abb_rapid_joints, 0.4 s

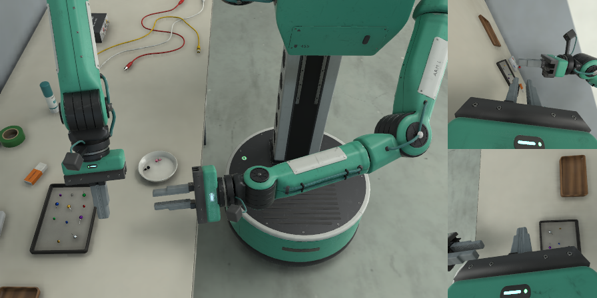R joints -32 124 0 102 -69 23 7, 600 -520 104, 48 8 -88, 16 -99 0, 0. L joints 52 -14 -73 60 131 -13 148, 564 -413 97, 16 -99 0, -58 -9 81, 18. Torso joints 575. Camera 1078 -270 830, -67 -1 -75, -2 100 0
T_ROB_R: MoveAbsJ [-32.3,123.8,0.0,102.2,-68.6,22.7,7.5], vmax, fine, tool0;
T_ROB_R: g_MoveTo 0.0;
T_ROB_L: MoveAbsJ [52.0,-14.3,-73.3,59.9,131.2,-12.8,148.5], vmax, fine, tool0;
T_ROB_L: g_MoveTo 17.5;
Set_torso [575.2];

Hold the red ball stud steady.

T_ROB_R: MoveAbsJ [-31.3,134.6,-3.2,109.3,-72.5,13.4,21.9], vmax, fine, tool0;
T_ROB_L: MoveAbsJ [52.1,-14.4,-73.3,59.8,131.2,-12.8,148.5], vmax, fine, tool0;
